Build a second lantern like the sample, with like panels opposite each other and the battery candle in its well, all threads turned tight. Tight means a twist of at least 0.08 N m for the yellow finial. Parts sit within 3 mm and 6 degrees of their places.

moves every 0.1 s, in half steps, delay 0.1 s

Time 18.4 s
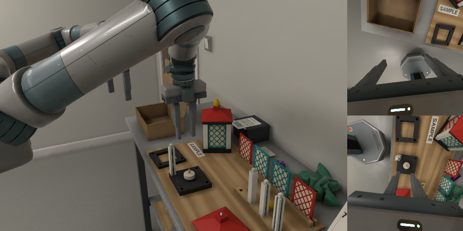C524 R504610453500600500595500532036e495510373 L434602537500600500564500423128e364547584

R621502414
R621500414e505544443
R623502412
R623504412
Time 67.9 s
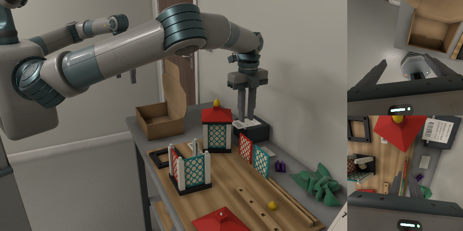C524 R553613485500600500594500533024e498523423 L431602592500600500564500423128e362547639

R499572489
R499582489
R498580493e514524523
R497572497e513518527
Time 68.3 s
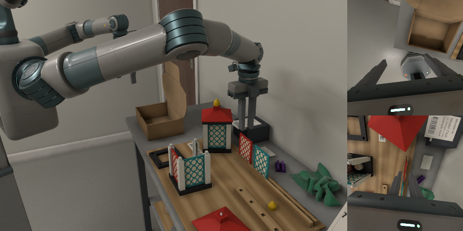C524 R554623484500600500594500533024e499528424 L431602592500600500564500423128e362547639

R496558499
R496544499
R498532499
R498520499
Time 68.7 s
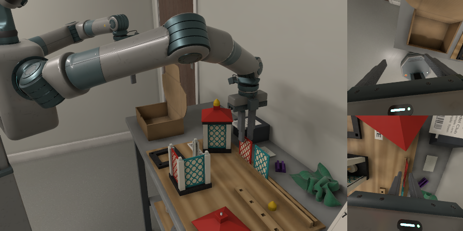C524 R554633483500600500594500533024e501529426 L431602592500600500564500423128e362547639

hold
hold
hold
hold
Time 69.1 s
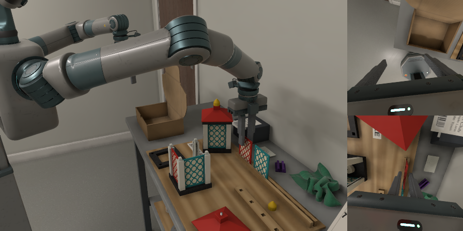C524 R554635483500600500594500533024e501530427 L431602592500600500564500423128e362547639

hold
hold
R497496501
hold
hold
R496496501500500500476
R497496501
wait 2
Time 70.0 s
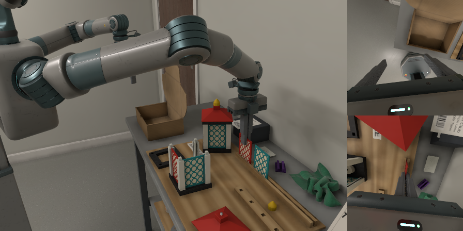C524 R554635484500600500594500533003e501530427 L431602592500600500564500423128e362547639

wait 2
R498488499
R498474499
R490452497
R478430491
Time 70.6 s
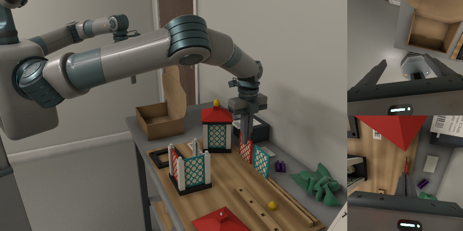C524 R554633484500600500594500533003e500529426 L432602592500600500564500423128e362547639

R455416478
R426412462 L496498501
R406414452499500502500
R391418445e449470401
